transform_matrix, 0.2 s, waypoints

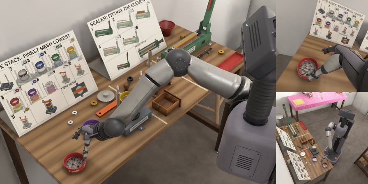R 600 102 91, 32 39 -87, 78 -63 0, 81, tips 13 -11 103, 20 89 104, 5 89 105, -9 34 55. Base. Camera 89 766 1054, 30 -70 -65, -92 -40 1
matrix: 0.543 0.778 0.316 0.600 0.676 -0.628 0.386 0.102 0.499 0.004 -0.867 0.091; gripper: 0.081; thumb: 0.013 -0.011 0.103; index: 0.020 0.089 0.104; middle: 0.005 0.089 0.105; ring: -0.009 0.034 0.055
base: 0.000 0.000 0.000

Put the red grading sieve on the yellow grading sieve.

matrix: 0.533 0.767 0.359 0.607 0.638 -0.642 0.425 0.118 0.556 0.002 -0.831 0.068; index: 0.020 0.090 0.104; middle: 0.005 0.090 0.105
base: 0.000 0.000 0.001
